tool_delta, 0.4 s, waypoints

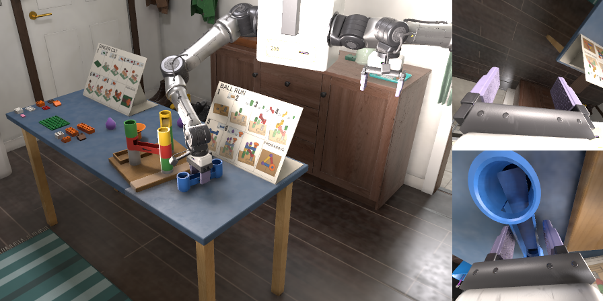R -105 884 1357, 1 100 0, -61 0 79, 53. L 472 495 1249, 0 100 0, -87 0 49, 94. Base. Camera 915, 0 50 87, 100 1 0

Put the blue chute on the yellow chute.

R500500503500500500471 L500500500
